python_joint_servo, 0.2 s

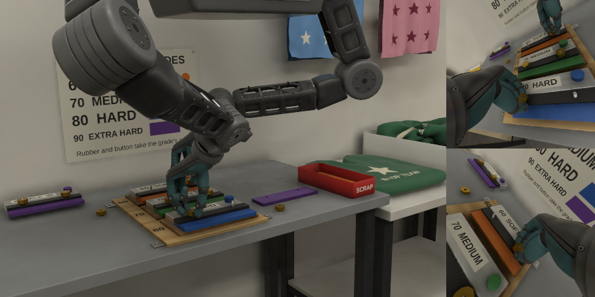R joints -10 29 -55 115 -17 -57 47, 281 -37 901, -1 1 -100, 93 36 -1, 17, tips 14 29 124, 24 62 125, 7 61 125, -10 43 56. L joints -52 22 -51 117 -69 -68 95, 59 87 901, 0 0 -100, -93 -36 0, 20, tips 14 -29 125, 24 -65 125, 6 -64 126, -10 -40 66. Torso joints 576. Base. Camera -773 578 1236, 80 -56 -21, -58 -82 -3
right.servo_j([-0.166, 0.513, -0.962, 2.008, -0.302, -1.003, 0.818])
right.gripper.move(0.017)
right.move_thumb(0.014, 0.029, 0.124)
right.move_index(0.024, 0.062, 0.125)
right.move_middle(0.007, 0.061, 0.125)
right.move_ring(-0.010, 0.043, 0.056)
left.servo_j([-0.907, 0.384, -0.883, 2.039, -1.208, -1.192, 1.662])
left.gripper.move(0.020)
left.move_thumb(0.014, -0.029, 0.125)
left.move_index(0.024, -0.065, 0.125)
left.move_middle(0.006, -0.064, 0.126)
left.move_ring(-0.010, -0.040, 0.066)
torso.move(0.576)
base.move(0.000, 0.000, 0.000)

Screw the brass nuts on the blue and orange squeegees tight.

right.servo_j([-0.223, 0.442, -0.932, 1.993, -0.429, -1.070, 0.917])
right.gripper.move(0.002)
right.move_thumb(0.016, 0.033, 0.123)
right.move_index(0.024, 0.060, 0.125)
right.move_middle(0.007, 0.059, 0.124)
left.servo_j([-0.921, 0.311, -0.866, 2.014, -1.230, -1.254, 1.733])
left.gripper.move(0.017)
left.move_thumb(0.015, -0.033, 0.123)
left.move_index(0.023, -0.063, 0.125)
left.move_middle(0.007, -0.063, 0.125)
